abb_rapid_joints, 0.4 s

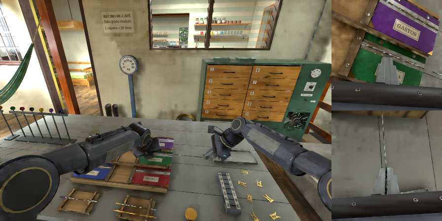R joints 14 34 25 68 -6 64 96, 608 -172 58, 26 48 -84, 97 -10 24, 2. L joints -20 31 1 82 -30 44 46, 614 79 59, 53 -13 -84, 16 -96 24, 0. Torso joints 281. Camera 65 1 530, 91 2 -41, 2 -100 0
T_ROB_R: MoveAbsJ [14.1,34.2,24.7,68.1,-6.4,64.1,96.3], vmax, fine, tool0;
T_ROB_R: g_MoveTo 1.7;
T_ROB_L: MoveAbsJ [-20.0,31.1,0.5,81.5,-30.4,43.6,45.6], vmax, fine, tool0;
T_ROB_L: g_MoveTo 0.0;
Set_torso [281.4];

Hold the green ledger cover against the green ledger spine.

T_ROB_R: MoveAbsJ [13.5,34.6,24.4,68.8,-6.7,62.9,96.8], vmax, fine, tool0;
T_ROB_R: g_MoveTo 0.0;
T_ROB_L: MoveAbsJ [-19.8,31.7,0.6,81.1,-30.3,43.3,45.4], vmax, fine, tool0;
